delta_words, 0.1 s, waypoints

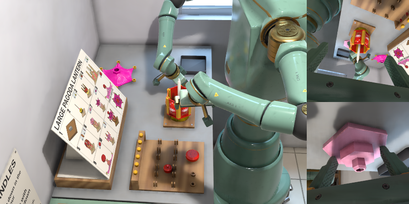R 82 1201 1323, 44 86 24, -48 0 88, 82. L 91 923 923, -3 85 53, -100 -1 -4, 110. Base. Camera 1220, -4 70 71, 100 5 0

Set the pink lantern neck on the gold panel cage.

R right 0 tipaway 0 close 40 L right 0 tipaway 0 B500500501
